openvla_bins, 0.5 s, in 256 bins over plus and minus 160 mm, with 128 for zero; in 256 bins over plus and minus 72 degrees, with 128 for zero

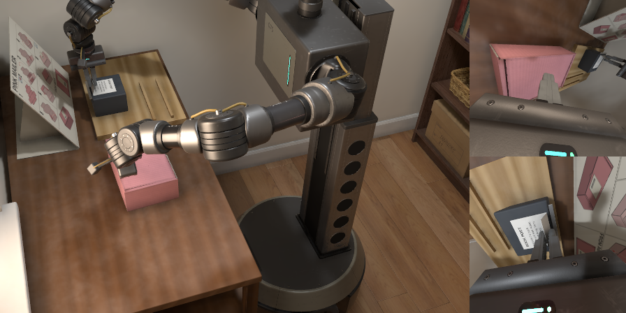R -470 -245 1986, 2 72 70, -94 24 -22, 7. L -310 10 1692, -17 13 98, -25 -96 8, 0. Base. Camera 2096, 2 -73 -69

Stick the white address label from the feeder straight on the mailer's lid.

125 126 124 127 126 130 0 128 128 128 128 128 128 0 128 128 128
